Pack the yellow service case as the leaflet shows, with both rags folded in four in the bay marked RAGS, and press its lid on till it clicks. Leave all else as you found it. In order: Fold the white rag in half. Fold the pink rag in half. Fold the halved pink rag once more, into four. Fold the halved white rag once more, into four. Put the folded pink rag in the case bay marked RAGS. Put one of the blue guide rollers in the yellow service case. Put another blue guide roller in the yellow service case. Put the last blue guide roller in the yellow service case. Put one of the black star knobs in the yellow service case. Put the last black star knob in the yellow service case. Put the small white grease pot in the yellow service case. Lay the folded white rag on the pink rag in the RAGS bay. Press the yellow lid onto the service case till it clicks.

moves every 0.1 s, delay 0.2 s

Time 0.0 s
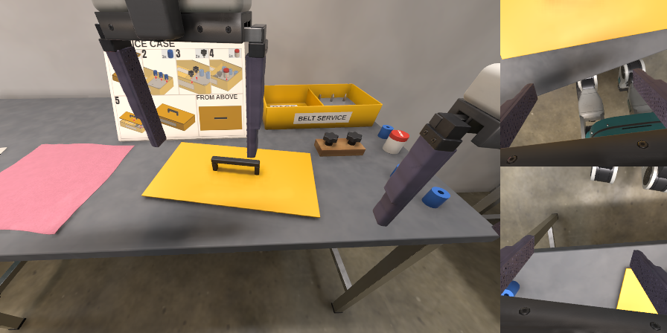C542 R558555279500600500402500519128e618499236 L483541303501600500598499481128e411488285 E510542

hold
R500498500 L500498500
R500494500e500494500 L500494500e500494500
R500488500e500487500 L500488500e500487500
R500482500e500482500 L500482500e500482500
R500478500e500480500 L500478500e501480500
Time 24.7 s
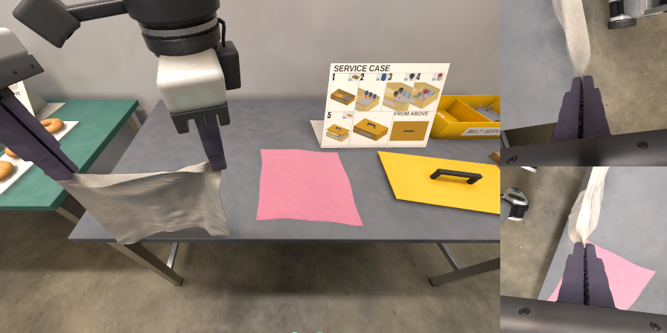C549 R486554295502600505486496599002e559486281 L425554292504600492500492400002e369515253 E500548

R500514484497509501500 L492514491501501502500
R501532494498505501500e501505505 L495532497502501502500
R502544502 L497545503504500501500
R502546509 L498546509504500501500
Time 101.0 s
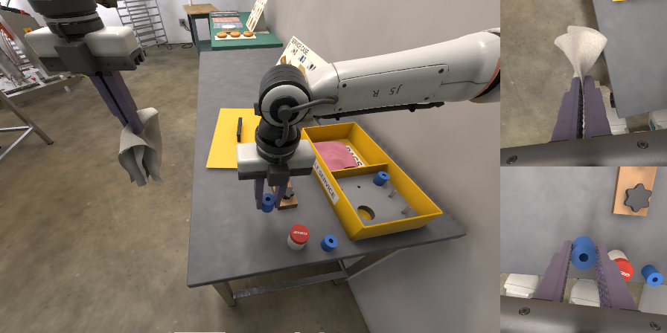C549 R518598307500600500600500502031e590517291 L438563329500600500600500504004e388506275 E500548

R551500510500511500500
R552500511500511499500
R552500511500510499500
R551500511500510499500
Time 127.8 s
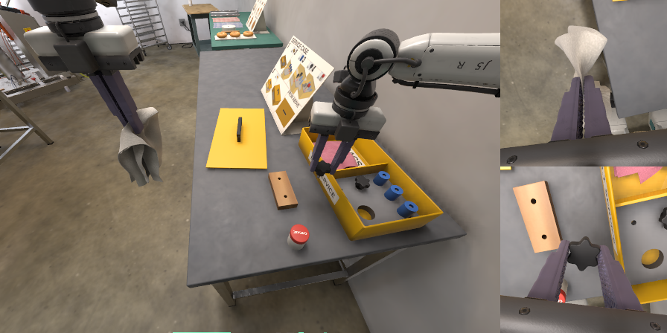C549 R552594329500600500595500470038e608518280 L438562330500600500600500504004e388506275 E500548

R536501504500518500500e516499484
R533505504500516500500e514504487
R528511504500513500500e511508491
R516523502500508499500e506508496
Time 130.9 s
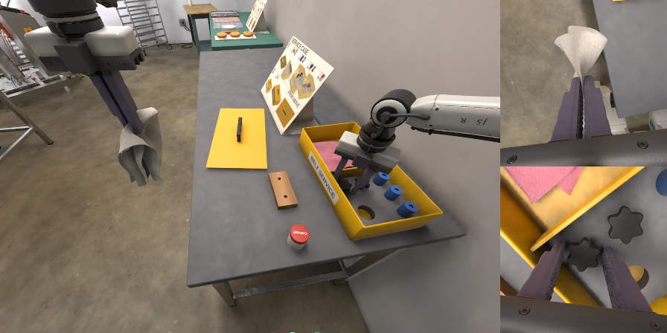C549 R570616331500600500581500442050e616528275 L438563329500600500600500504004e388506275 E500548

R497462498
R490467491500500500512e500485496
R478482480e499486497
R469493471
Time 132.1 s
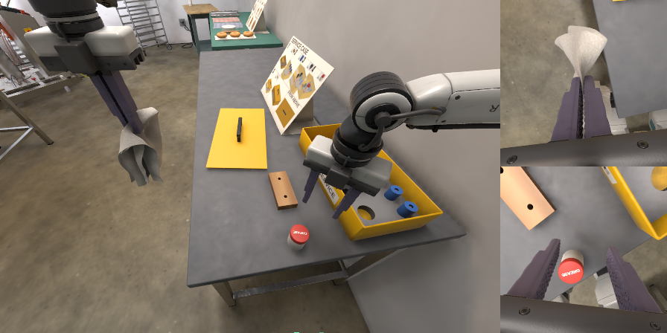C549 R535600299501600501582500442062e607516280 L438563330500600500600500504004e388506275 E500548

R487500488
hold
R501500500
hold
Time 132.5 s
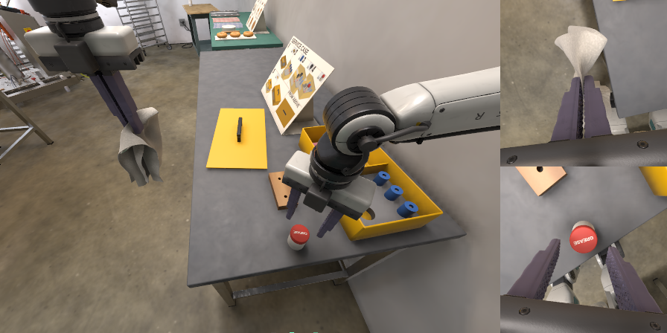C549 R529600294500600500582500442062e601514284 L438563330500600500600500504004e388506275 E500548

hold
R499509500
R499524500
R499531500
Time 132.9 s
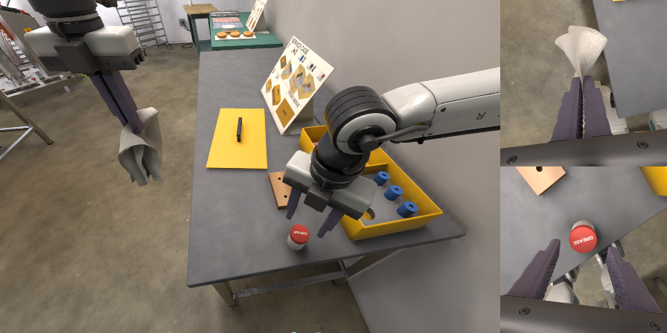C549 R529603294500600500582500442062e601515284 L438562330500600500600500504004e388506275 E500548

R499528500
R500523500
R500520500
R500514500
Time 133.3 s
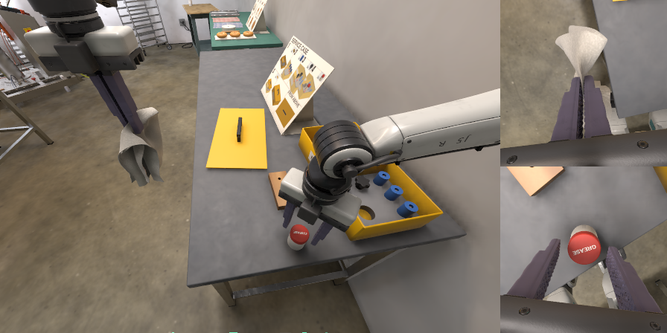C549 R529615294500600500582500442062e599521287 L438563330500600500600500504004e388506275 E500548

R500506500
hold
R500500499500500501478
hold
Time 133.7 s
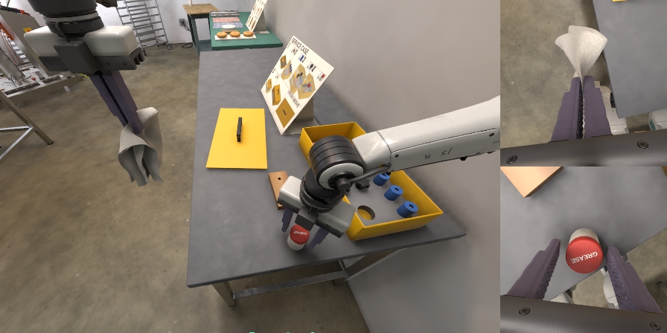C549 R529618294500600500582500442062e599523288 L438563330500600500600500504004e388506275 E500548

hold
hold
hold
hold
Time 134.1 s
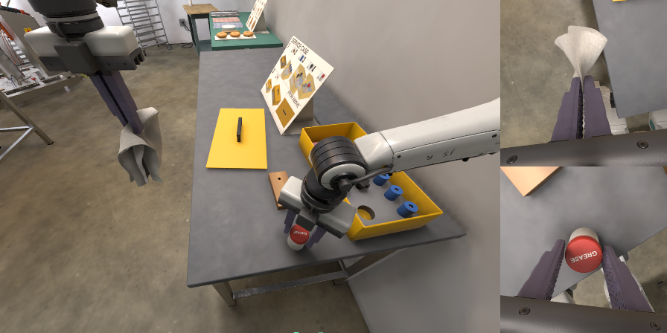C549 R529618294499600500582501442044e599523288 L438563330500600500600500504004e388506275 E500548

hold
hold
R500484501
R500467501
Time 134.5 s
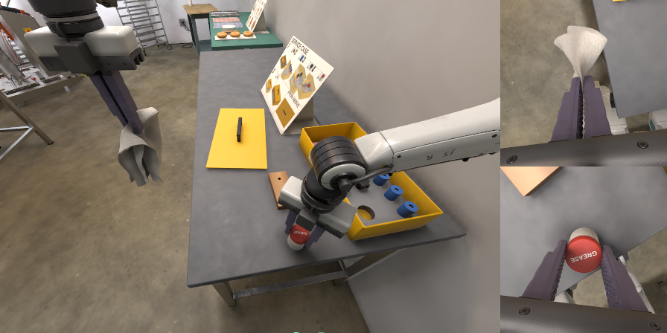C549 R529617294499600500581500442044e599523288 L438563330500600500600500504004e388506275 E500548

R500455500e504474489
R502451500
R512458503500498499500
R525471508499496499500
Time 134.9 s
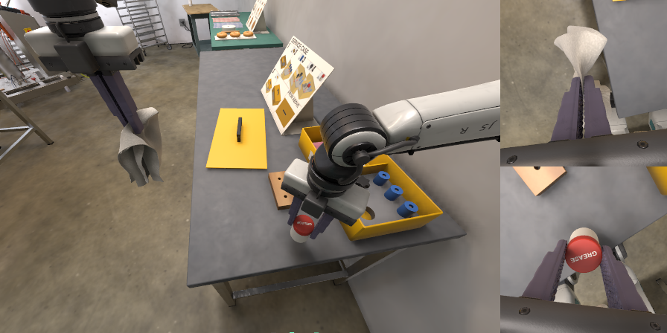C549 R529600294499600500582501442044e602514283 L438563330500600500600500504004e388506275 E500548

R538485514499494500500
R547495517500493500500
R552500518500493500500
R552501518500493499500
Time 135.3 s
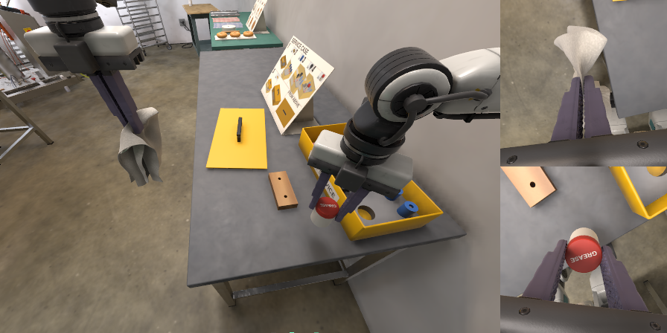C549 R545592299499600500586501449044e615515272 L438562330500600500600500504004e388506275 E500548

R552501518501492499500e523512471
R552500518501492499500e519511473
R552499518500492499500e515509476
R548500516500493499500
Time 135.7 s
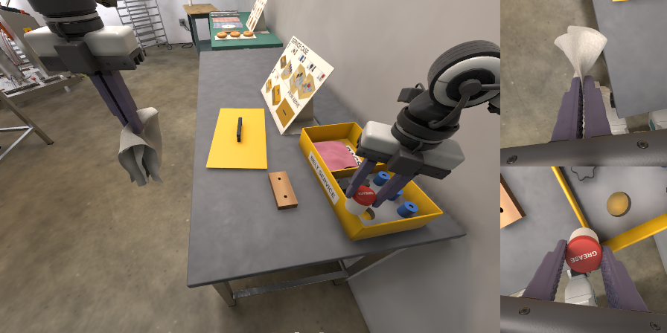C549 R568592307499600500591501459044e626522258 L438563330500600500600500504004e388506275 E500548

R530500511
R510500504
R500500500500499499500
hold
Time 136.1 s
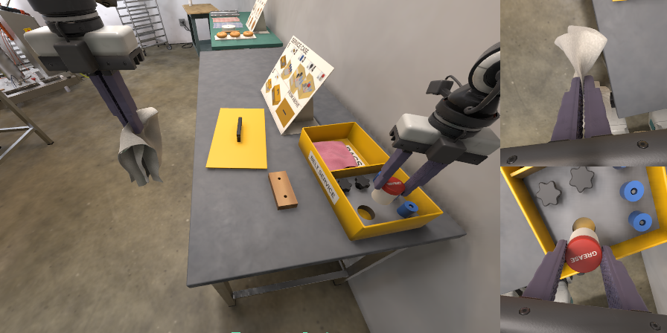C549 R581592311500600500594500465044e629524253 L438562329500600500600500504004e388506275 E500548

R499500500
hold
R499502500
R500514500
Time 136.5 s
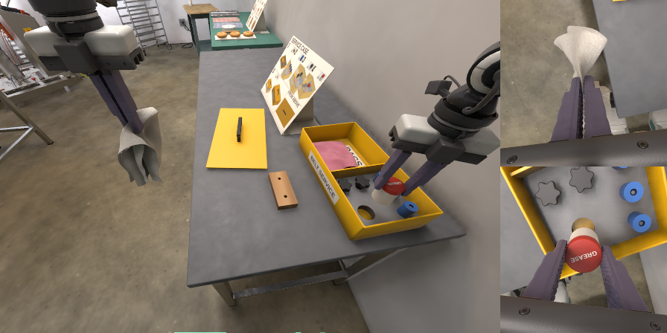C549 R581592311500600500594500466044e629524253 L438562330500600500600500504004e388506275 E500548

R500527500
R500533500501500500500
R500533500
R500525500
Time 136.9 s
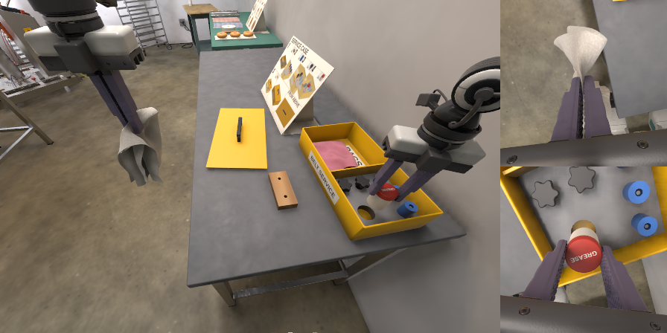C549 R581602311500600500594500466044e629527254 L438562329500600500600500504004e388506275 E500548

R500517500
R500513500
R500512500
R500514500
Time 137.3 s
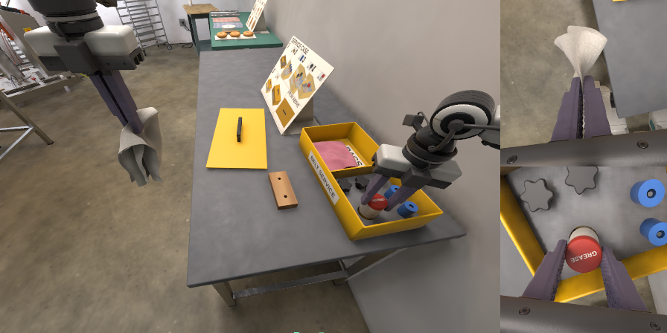C549 R581611311500600500594500466044e629530255 L438562330500600500600500504004e388506275 E500548

R500516500
R500511500
hold
hold
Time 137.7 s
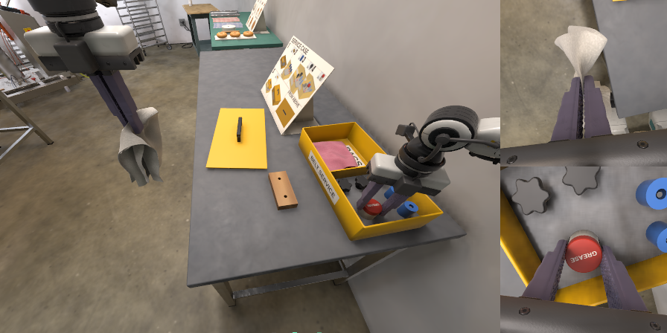C549 R581616311500600500594500466044e629531256 L438562330500600500600500504004e388506275 E500548

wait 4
R500501500500500500510
R500501500500500500508
hold
hold
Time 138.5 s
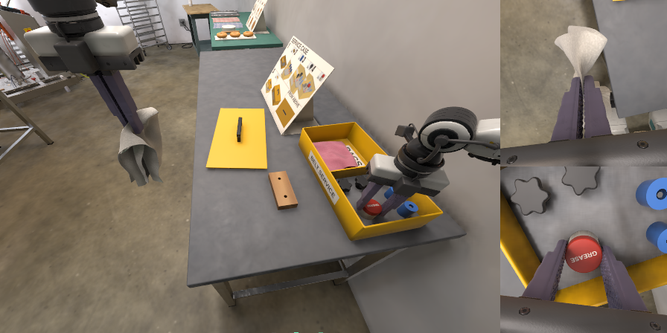C549 R581617311500600500594500466054e629531256 L438562330500600500600500504004e388506275 E500548

R500496500e500494499
R499484500
R500471502
R501464505500499500500
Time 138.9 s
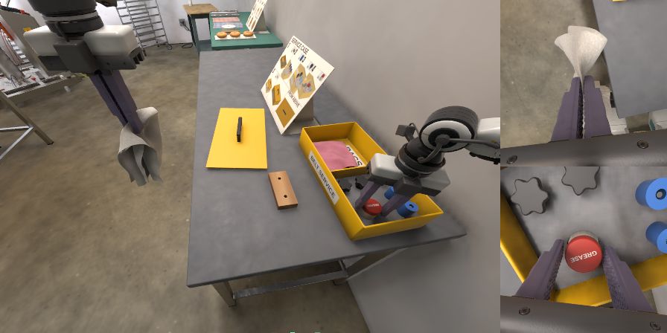C549 R581613311500600500594500466052e628529255 L438562329500600500600500504004e388506275 E500548

R502466513500496500478
R503480530501491499500
R504493546501487498500
R504499552502485499500
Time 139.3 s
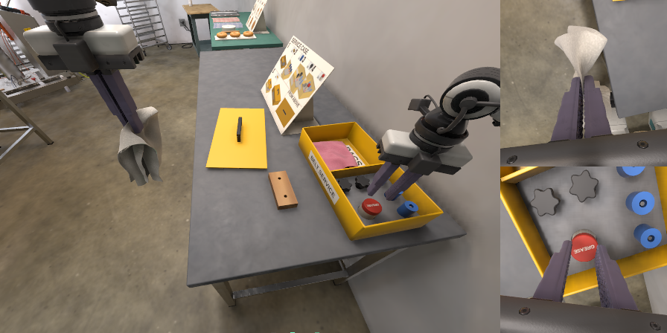C549 R582600321501600502597499475030e627525258 L438562330500600500600500504004e388506275 E500548

R504500553503485499500e479495530
R505500553503485498500
R505500553503485498500
R505501552503485499500
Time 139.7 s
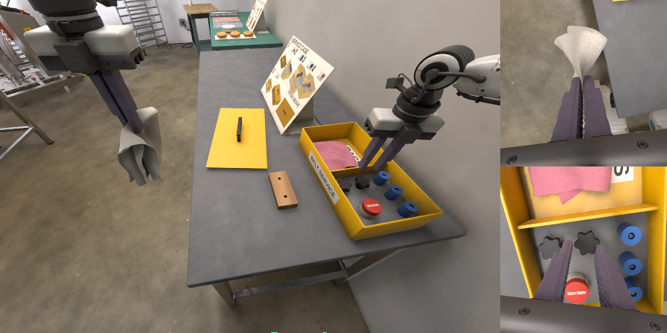C549 R584600341502600504600498494030e617524272 L438562330500600500600500504004e388506275 E500548

R505503548503486499500
R503510536503489499500
R502519522503493499500
R502527510
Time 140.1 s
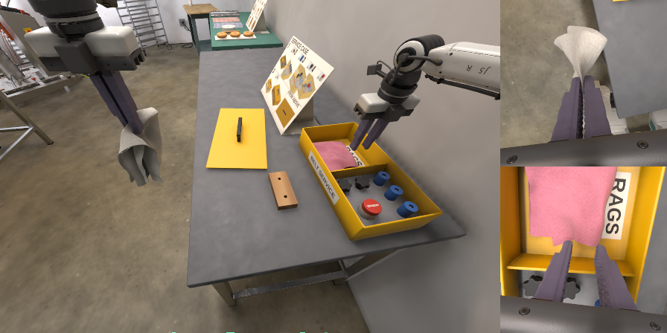C549 R586602361502600507599497514030e605527284 L438563329500600500600500504004e388506275 E500548

R501531503
R501532501
R500530500
R500524500
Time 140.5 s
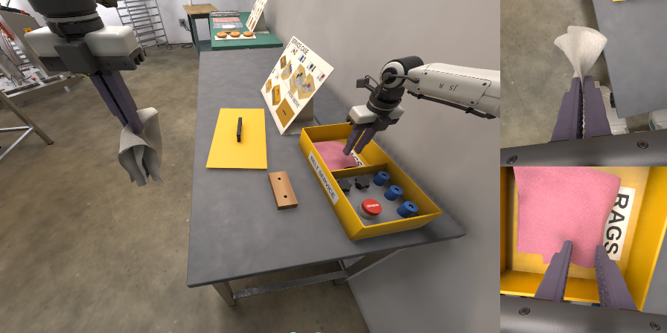C549 R586615363502600508599497517030e604533286 L438563330500600500600500504004e388506275 E500548

R500518500
R500515500
R501512500500500500513
R503507500
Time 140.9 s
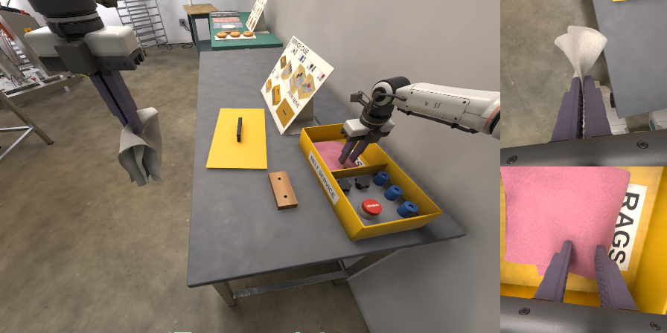C549 R587624363502600509599496517030e603538287 L438563330500600500600500504004e388506275 E500548

R506504501500500500527
R508504501
R507503501499500500513
R508503501
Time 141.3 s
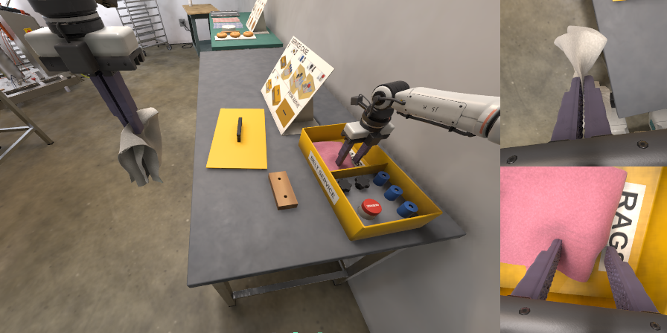C549 R588625364502600509599497517057e603539287 L438563330500600500600500504004e388506275 E500548

R505503500
R505503500
hold
hold
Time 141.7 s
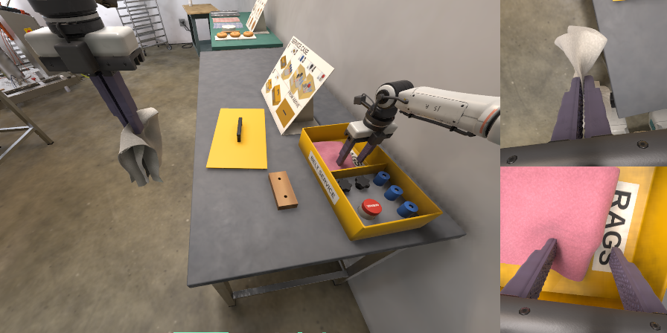C549 R591625364501600508599498517070e603539287 L438563330500600500600500504004e388506275 E500548

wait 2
R502486500 L482500512501504501500
R502469500e503480497 L463500524503507502500
R500460500 L454500527504508503500
R499459499 L454500526504509503500
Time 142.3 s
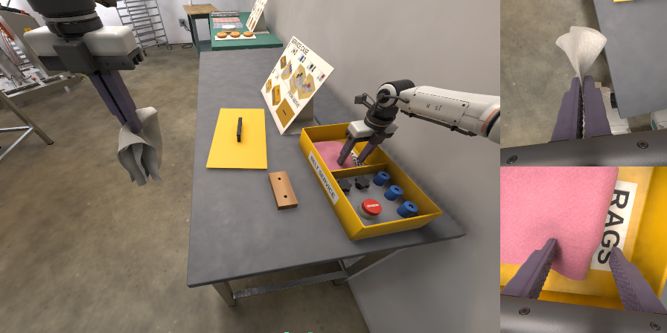C549 R591619364502600508599497517070e603535286 L430563335499600502600501498004e386507274 E500548

R497462496 L456500527504509503500
R493466491 L456500528505509503500e497504499
R483474480498500500500 L456500528505509503500e499502500
R474481469 L456499528505509503500e501502502
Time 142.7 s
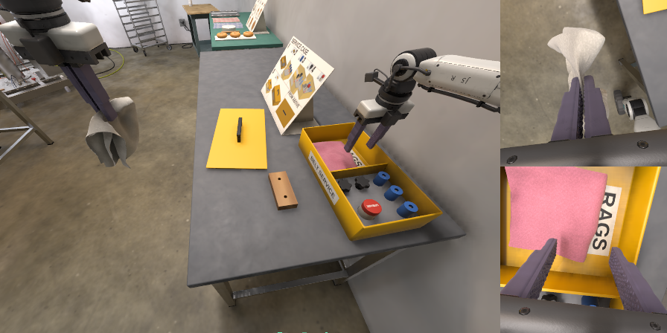C549 R590604363502600508599497517070e606527284 L413563345497600507599504487004e384511274 E500548

R468485463497500501500 L456500528505509503500
R467486460496500501500 L460500526505508503500
R466486459496500501500 L475500516503505502500
R465487459497500501500 L492500506
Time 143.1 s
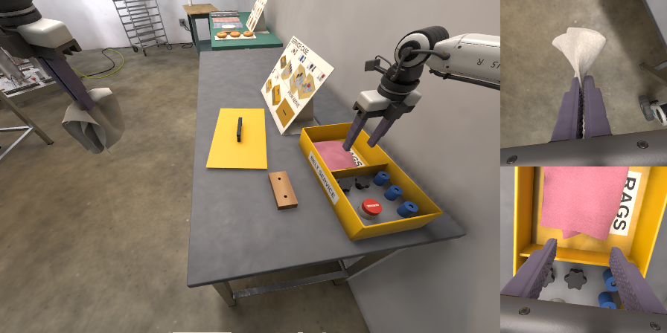C549 R578595350502600506599497517070e611522278 L394563357495599514596509474004e385512276 E500548

R466487459497500502500
R468487462496500502500
R480492476e498492499
R492498492
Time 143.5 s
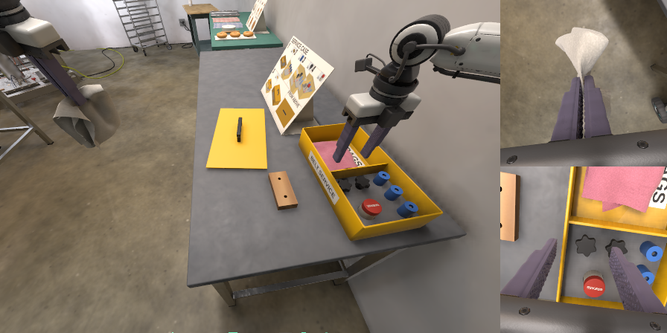C549 R563589332500600502599499517070e613518275 L390563360494599516595510471004e385513276 E500548

hold
hold
hold
B499500495
